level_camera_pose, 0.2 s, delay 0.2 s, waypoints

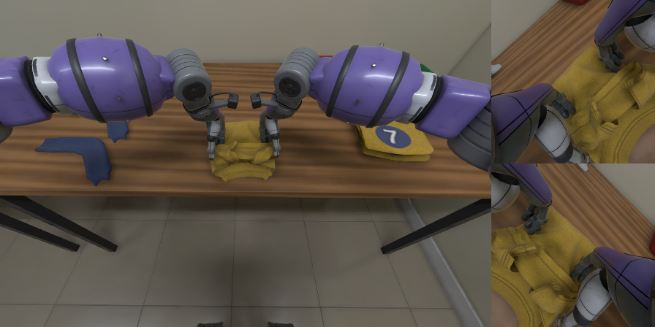R 70 390 373, 8 95 -32, -25 33 91, 66, tips 14 6 125, 21 87 125, 3 87 125, -13 88 122. L -82 387 363, -4 95 -32, -13 -32 -94, 66, tips 15 -6 124, 21 -87 125, 4 -87 125, -13 -88 122. Base. Head 0 52. Camera 436, 0 78 62, 100 0 0
R517598343508595468475533591066t500500500i500500500m500500500r500500500 L480597341496595468487468406066t500500500i500500500m500500500r500500500 B500500500 E500500

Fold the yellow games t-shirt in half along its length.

R518598342509593465475536590065t500501500i500499500 L480597339495594465487465407066t500499500i500501500
